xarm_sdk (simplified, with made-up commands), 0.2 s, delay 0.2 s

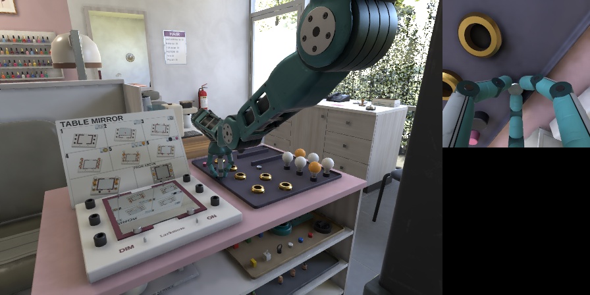R 619 -96 19, 0 0 -100, -3 100 0, 16, tips 0 -16 152, 12 7 152, -16 10 152. Base. Camera -177 359 427, 82 -48 -30, -51 -86 -2
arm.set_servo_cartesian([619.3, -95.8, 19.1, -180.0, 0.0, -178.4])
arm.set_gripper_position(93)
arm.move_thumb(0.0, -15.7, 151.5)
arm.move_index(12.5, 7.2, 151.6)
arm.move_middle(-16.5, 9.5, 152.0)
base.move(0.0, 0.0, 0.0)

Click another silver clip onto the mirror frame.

arm.set_servo_cartesian([619.4, -92.8, 44.9, -180.0, 0.0, -177.9])
arm.set_gripper_position(6)
arm.move_thumb(0.0, -4.3, 146.2)
arm.move_index(-3.3, -2.1, 142.2)
arm.move_middle(0.0, 0.8, 143.2)
